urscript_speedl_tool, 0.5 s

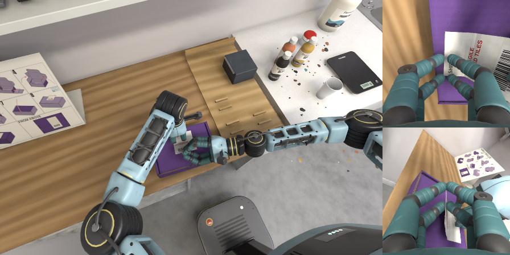R -9 609 165, -98 21 -7, -19 -67 71, 0, tips 18 -6 130, 19 7 130, -19 6 131, -19 -7 131. L -50 653 250, -1 100 3, 27 3 -96, 3, tips 19 9 131, 19 -10 131, -19 -9 131, -19 9 131. Base. Camera 1638, 1 92 39, 100 -1 0

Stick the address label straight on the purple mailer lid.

speedl(in_tool([0.015, 0.000, -0.006, 0.01, 0.03, 0.00]), a=5) # right
rq_move(208) # right
set_thumb([0.000, -0.031, 0.003]) # right
set_index([0.000, 0.034, 0.005]) # right
set_middle([0.000, 0.031, 0.006]) # right
set_ring([0.000, -0.027, 0.005]) # right
speedl(in_tool([0.000, -0.001, 0.001, 0.00, 0.00, 0.00]), a=5) # left
rq_move(244) # left
set_thumb([0.000, 0.000, 0.000]) # left
set_index([0.000, 0.000, 0.000]) # left
set_middle([0.000, 0.000, 0.000]) # left
set_ring([0.000, 0.003, 0.001]) # left
set_base([0.000, 0.000, 0.000])
